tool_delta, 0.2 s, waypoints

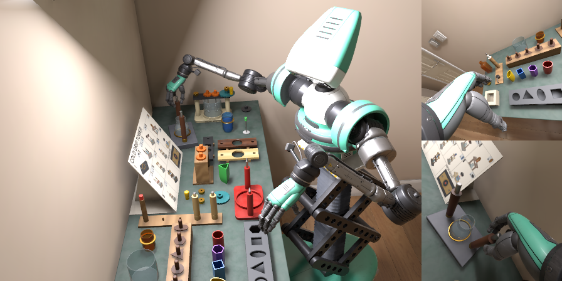R -247 1062 2001, 1 100 0, -84 1 -55, 30, tips 15 24 125, 24 69 125, 7 69 125, -10 40 66, -21 39 60. L 131 917 978, 0 100 0, 91 0 41, 96, tips 15 12 123, 21 -106 124, 4 -106 125, -12 -107 122, -28 -104 102. Base. Camera 1226, -4 54 84, 100 8 0

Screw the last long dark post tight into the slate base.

R499498500500500504475t501510499i500494499m500493499l500500500 L499501500500500500500 B500500500
